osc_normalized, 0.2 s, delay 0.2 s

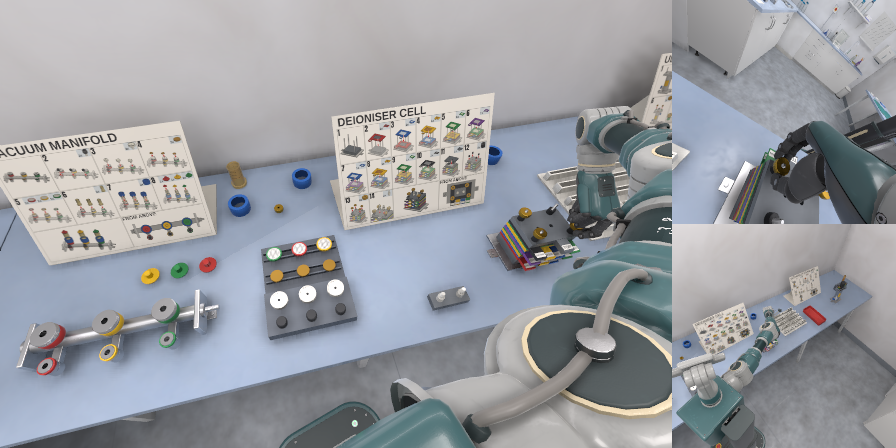R 223 -712 131, 0 -1 -100, -95 31 0, 19, tips 16 28 124, 25 60 126, 7 62 127, -10 43 56, -22 41 51. Base. Head -27 55. Camera 115 -39 713, 51 -25 -82, -45 -89 0

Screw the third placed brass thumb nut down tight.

[-0.008, -0.003, 0.001, 0.001, 0.010, 0.548, 0.42, 0.003, -0.015, 0.000, 0.000, 0.033, -0.002, -0.004, 0.037, -0.006, 0.000, 0.000, 0.000, 0.000, 0.000, 0.000, 0.000, 0.001, 0.001, 0.000, 0.000]
